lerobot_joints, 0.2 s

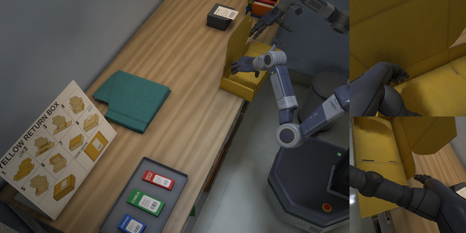R joints 57 52 -57 92 60 -91 -25, 500 -277 871, -11 -9 -99, 75 65 -14, 96, tips 122 1 31, 25 136 105, 4 153 102, -16 137 105, -33 114 95. L joints 33 47 -67 103 31 -78 50, 519 40 883, 0 -30 -95, -100 8 -3, 81, tips 15 2 124, 21 -95 126, 4 -95 125, -13 -96 122, -28 -95 107. Torso joints 521. Base. Camera 312 1185 2008, 27 -54 -79, -90 -44 -1
{"right_j1.pos": 57.0, "right_j2.pos": 51.6, "right_j3.pos": -56.6, "right_j4.pos": 91.7, "right_j5.pos": 60.3, "right_j6.pos": -90.7, "right_j7.pos": -25.4, "right_grip.pos": 100, "right_thumb_x.pos": 122.1, "right_thumb_y.pos": 1.1, "right_thumb_z.pos": 31.0, "right_index_x.pos": 25.4, "right_index_y.pos": 136.5, "right_index_z.pos": 104.8, "right_middle_x.pos": 4.5, "right_middle_y.pos": 153.4, "right_middle_z.pos": 101.6, "right_ring_x.pos": -16.1, "right_ring_y.pos": 137.5, "right_ring_z.pos": 105.0, "right_little_x.pos": -32.7, "right_little_y.pos": 113.8, "right_little_z.pos": 95.2, "left_j1.pos": 32.7, "left_j2.pos": 46.8, "left_j3.pos": -66.5, "left_j4.pos": 103.3, "left_j5.pos": 30.9, "left_j6.pos": -77.6, "left_j7.pos": 50.1, "left_grip.pos": 85, "left_thumb_x.pos": 15.2, "left_thumb_y.pos": 1.7, "left_thumb_z.pos": 124.4, "left_index_x.pos": 21.4, "left_index_y.pos": -94.8, "left_index_z.pos": 125.5, "left_middle_x.pos": 3.7, "left_middle_y.pos": -94.8, "left_middle_z.pos": 125.5, "left_ring_x.pos": -12.9, "left_ring_y.pos": -95.9, "left_ring_z.pos": 121.8, "left_little_x.pos": -27.7, "left_little_y.pos": -95.3, "left_little_z.pos": 106.9, "t1.pos": 520.7, "forward.pos": 0.0, "left.pos": 0.0, "turn_left.pos": 0.0}

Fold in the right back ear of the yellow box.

{"right_j1.pos": 57.0, "right_j2.pos": 51.6, "right_j3.pos": -56.6, "right_j4.pos": 91.7, "right_j5.pos": 60.3, "right_j6.pos": -90.7, "right_j7.pos": -25.4, "right_grip.pos": 100, "right_thumb_x.pos": 121.7, "right_thumb_y.pos": 0.4, "right_thumb_z.pos": 31.7, "right_index_x.pos": 25.5, "right_index_y.pos": 136.4, "right_index_z.pos": 104.9, "right_middle_x.pos": 4.5, "right_middle_y.pos": 153.4, "right_middle_z.pos": 101.5, "right_ring_x.pos": -16.0, "right_ring_y.pos": 137.4, "right_ring_z.pos": 105.1, "right_little_x.pos": -33.4, "right_little_y.pos": 115.4, "right_little_z.pos": 93.7, "left_j1.pos": 32.4, "left_j2.pos": 42.3, "left_j3.pos": -68.8, "left_j4.pos": 100.1, "left_j5.pos": 25.2, "left_j6.pos": -73.3, "left_j7.pos": 51.5, "left_grip.pos": 85, "left_thumb_x.pos": 15.4, "left_thumb_y.pos": 2.3, "left_thumb_z.pos": 124.4, "left_index_x.pos": 21.4, "left_index_y.pos": -94.9, "left_index_z.pos": 125.5, "left_middle_x.pos": 3.7, "left_middle_y.pos": -94.8, "left_middle_z.pos": 125.2, "left_ring_x.pos": -12.9, "left_ring_y.pos": -96.1, "left_ring_z.pos": 121.8, "left_little_x.pos": -27.9, "left_little_y.pos": -96.9, "left_little_z.pos": 106.6, "t1.pos": 520.7, "forward.pos": 0.0, "left.pos": 0.0, "turn_left.pos": 0.0}
